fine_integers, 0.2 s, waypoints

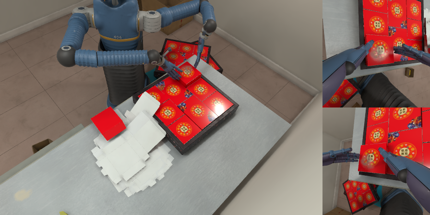R 324 420 953, -85 34 -40, 52 47 -71, 31, tips 62 120 84, 27 160 111, 4 173 118, -19 163 112. L 259 506 968, 20 -89 -42, -39 -46 80, 31, tips 62 -120 84, 27 -160 111, 4 -171 118, -18 -163 112. Camera 1461 357 2063, -56 0 -83, -5 100 3
32412,41971,95256,-11835,-16061,3309,3113,6174,12038,8384,2701,16037,11084,414,17265,11755,-1854,16257,11180,25928,50559,96774,20110,-2850,4620,3063,6170,-12031,8397,2701,-16050,11082,428,-17138,11803,-1835,-16293,11188

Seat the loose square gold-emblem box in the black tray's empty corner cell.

32057,42199,94579,-11687,-16109,3308,2895,6180,12046,8386,2705,16042,11077,814,16772,12248,-1856,16236,11203,25766,50403,95933,19865,-3074,4856,2838,6184,-12060,8411,2706,-16059,11071,927,-16643,12338,-1772,-16285,11228
